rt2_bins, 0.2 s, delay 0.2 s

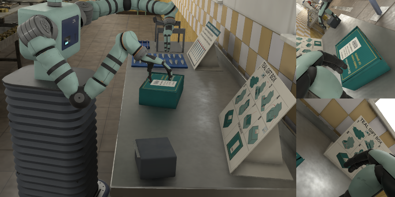R 528 -134 165, 26 0 -97, 97 -3 26, 70, tips 12 -2 104, 18 80 106, 3 80 105. L 493 277 197, 0 0 -100, -18 98 0, 70, tips 13 2 105, 18 -80 105, 3 -80 105. Base. Camera 712 -1404 610, -17 91 -39, 98 19 3

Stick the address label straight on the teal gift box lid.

1 128 128 128 128 128 128 35 128 128 128 128 128 128 128 128 128 128 128 128 128 128 128 34 128 128 128 128 128 128 128 128 128 128 128 128
